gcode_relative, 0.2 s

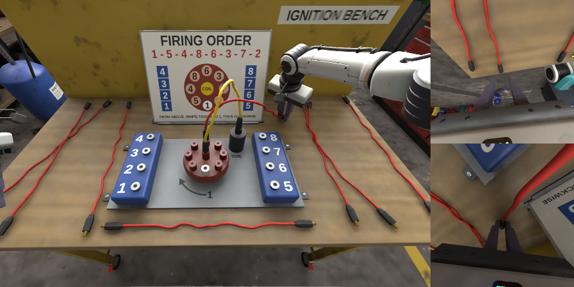R 678 -270 24, 22 -21 -95, 69 72 0, 17. L 304 533 83, -64 2 -76, -3 -100 0, 38. Base. Head 0 50. Camera 147 0 488, 64 0 -77, 0 -100 0

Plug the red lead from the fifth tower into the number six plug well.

T1 G91 G1 X0.0 Y0.0 Z0.0 A0.0 B0.0 C0.0 S0.2
